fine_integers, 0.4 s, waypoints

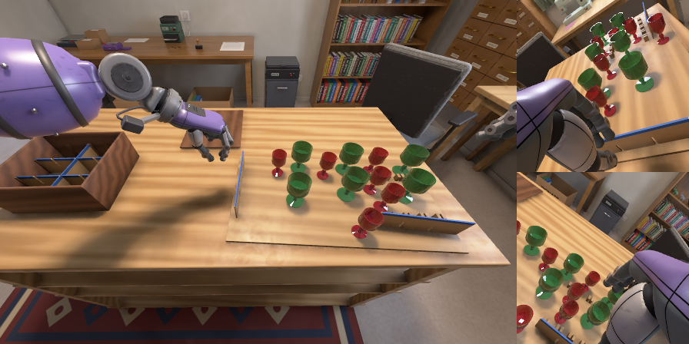R 345 -340 291, 0 0 -100, 100 0 0, 96, tips 15 -12 123, 21 106 124, 4 106 125, -13 107 122. L 515 104 142, 2 -5 -100, -29 95 -6, 12, tips 15 -33 125, 24 -61 126, 7 -60 126, -10 -40 65. Base. Head 0 48. Camera 176 0 457, 67 0 -74, 0 -100 0
34485,-34013,29054,-22217,-22212,2,9600,1493,-1202,12307,2112,10563,12425,394,10632,12533,-1255,10667,12163,51457,10382,14166,-4618,30941,-886,1218,1474,-3324,12477,2370,-6059,12583,685,-6025,12583,-984,-3980,6549,0,0,0,4,8366

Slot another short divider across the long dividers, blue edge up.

34487,-34018,29042,-22207,-22206,-7,9600,1492,-1200,12307,2112,10562,12425,393,10631,12533,-1256,10666,12164,51077,5447,13370,523,31384,-997,1270,1475,-3333,12477,2368,-6063,12582,684,-6035,12586,-982,-3980,6558,2,-23,0,2,8361
